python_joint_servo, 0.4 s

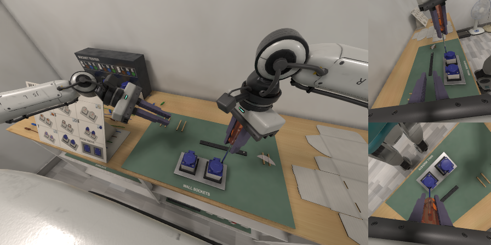R joints 97 23 -84 107 -81 96 -42, 388 -52 217, 0 0 -100, 80 60 0, 25. L joints 47 81 -53 117 -54 48 -69, 431 187 215, 26 -79 -55, -96 -19 -19, 20. Torso joints 378. Base. Camera 145 25 546, 64 21 -74, 31 -95 0
right.servo_j([1.697, 0.408, -1.473, 1.866, -1.414, 1.680, -0.738])
right.gripper.move(0.025)
left.servo_j([0.829, 1.415, -0.917, 2.049, -0.941, 0.830, -1.198])
left.gripper.move(0.020)
torso.move(0.378)
base.move(0.000, 0.000, 0.000)

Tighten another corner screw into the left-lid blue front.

right.servo_j([1.670, 0.400, -1.440, 1.862, -1.432, 1.708, -1.700])
right.gripper.move(0.000)
left.servo_j([0.830, 1.416, -0.915, 2.050, -0.941, 0.832, -1.195])
torso.move(0.376)
